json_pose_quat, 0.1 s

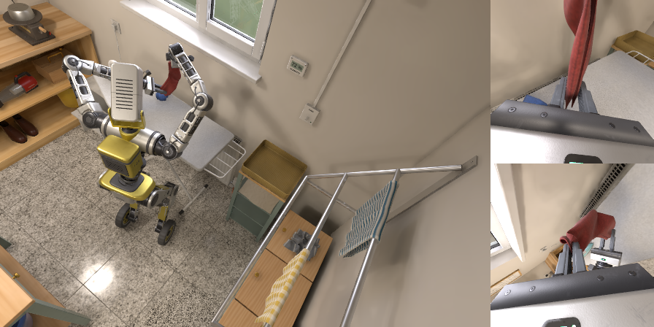R 501 4 1261, 54 39 -74, -60 -44 -67, 5. L 486 69 1032, 53 -72 -44, -83 -54 -12, 22. Base. Camera -681 -676 2195, 60 6 -80, 33 -93 18
{"right": {"position": [0.501, 0.004, 1.261], "rotation": [0.319, -0.833, 0.423, -0.162], "gripper": 0.005}, "left": {"position": [0.486, 0.069, 1.032], "rotation": [0.207, 0.731, -0.430, 0.488], "gripper": 0.022}, "base": [0.000, 0.000, 0.000]}

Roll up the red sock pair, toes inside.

{"right": {"position": [0.502, 0.001, 1.261], "rotation": [0.320, -0.832, 0.423, -0.163], "gripper": 0.000}, "left": {"position": [0.485, 0.069, 1.033], "gripper": 0.014}}
